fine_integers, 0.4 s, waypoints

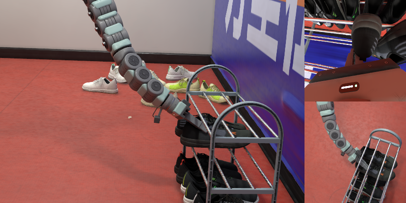R 589 -173 283, 83 -10 -55, -11 93 -34, 5. Camera 343 -2039 891, 2 97 -26, 100 -1 4
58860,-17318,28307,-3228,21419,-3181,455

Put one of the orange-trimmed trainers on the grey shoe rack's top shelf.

44544,-20597,30785,-3201,21235,-3161,46
